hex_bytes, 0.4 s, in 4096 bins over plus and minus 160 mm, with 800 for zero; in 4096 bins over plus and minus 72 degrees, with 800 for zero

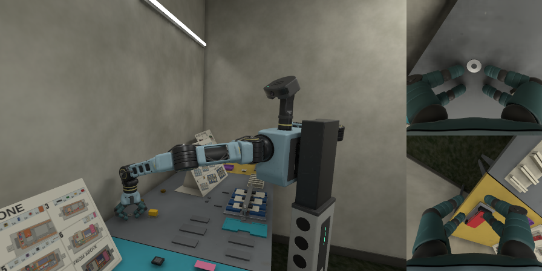R 553 361 1546, -5 98 16, -95 0 -30, 34, tips 19 -25 131, 19 25 131, -19 25 131, -19 -25 131. L -317 528 934, 0 100 0, 89 0 45, 27, tips 19 22 109, 19 -22 109, -19 -22 109, -19 22 109. Base. Camera 521, 0 15 99, 100 -2 0

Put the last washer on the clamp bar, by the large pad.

7FB801804800800800B288008008008008008008008008008008008008007FC7F2800800800E4A80078680880086A80A8008588018007B6800800800800
